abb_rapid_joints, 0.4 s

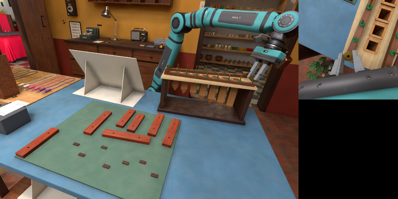R joints -40 14 78 -20 95 -71, 658 394 1024, 12 -34 -93, -94 -34 0, 23. Base. Camera 1351 -55 1248, -88 -1 -47, -3 100 4
MoveAbsJ [-39.5,13.7,78.0,-20.0,95.1,-71.1], vmax, fine, tool0;
g_MoveTo 23.5;
Set_base [0.0,0.0,0.0];

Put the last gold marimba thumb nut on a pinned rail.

MoveAbsJ [-39.5,13.6,79.0,-19.9,94.2,-70.7], vmax, fine, tool0;
g_MoveTo 17.8;
